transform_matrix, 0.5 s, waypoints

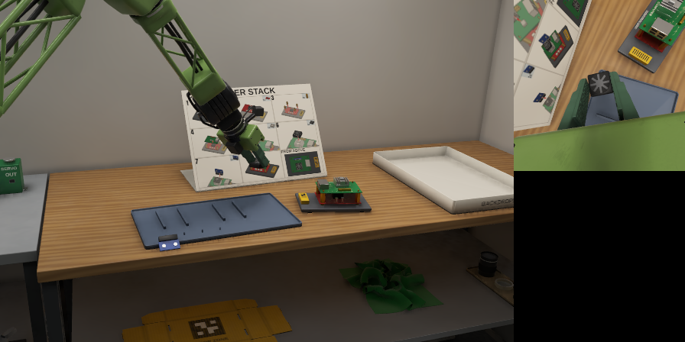R 1044 24 928, 62 -5 -79, 3 -100 9, 35. Base. Camera -23 -894 1402, 71 62 -33, 66 -75 2
matrix: 0.786 0.027 0.617 1.044 0.077 -0.996 -0.054 0.024 0.613 0.090 -0.785 0.928; gripper: 0.035
base: 0.000 0.000 0.000

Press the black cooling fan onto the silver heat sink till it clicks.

matrix: 0.632 -0.549 0.546 1.154 -0.378 -0.834 -0.401 -0.113 0.676 0.047 -0.735 0.933; gripper: 0.026
